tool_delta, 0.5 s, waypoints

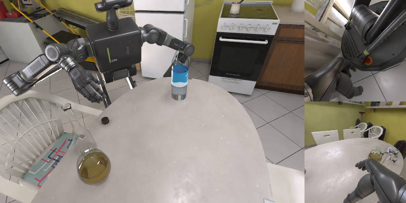R -257 449 621, 49 85 20, 37 1 -93, 96, tips 15 -12 123, 21 104 125, 4 106 125, -13 106 121, -27 102 103. L -1 1012 1108, 28 96 4, 79 -25 55, 32, tips 15 -14 124, 15 -79 126, 6 -44 74, -10 -40 66, -22 -39 60. Camera 1376, -4 65 76, 100 7 0

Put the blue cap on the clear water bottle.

R500500500500500500499t500500500i500501499m500500500r500500500l499502499 L585354384555518525501t500500500i500500500m500501500r500500500l500500499
